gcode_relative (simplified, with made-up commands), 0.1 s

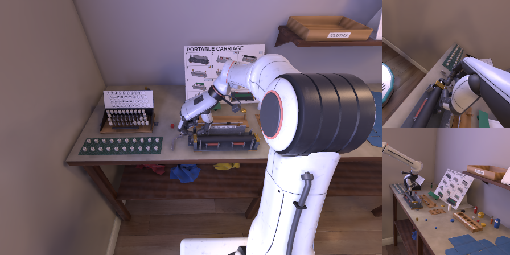R 546 128 62, -1 -1 -100, -8 100 0, 4, tips 24 48 155, 26 83 156, 9 65 89, -14 61 79, -31 60 72. Base. Camera 23 155 628, 71 -2 -71, -2 -100 0

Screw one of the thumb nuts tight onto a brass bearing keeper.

G91 G1 X-0.1 Y0.4 Z5.0 A0.0 B0.0 C0.0 S10.9
M100 (thumb) 0.0 -1.1 0.0
M100 (index) -0.5 2.0 0.1
M100 (middle) 0.0 -1.5 4.6
M100 (ring) 0.0 -1.5 4.1
M100 (little) -0.1 -1.0 2.1
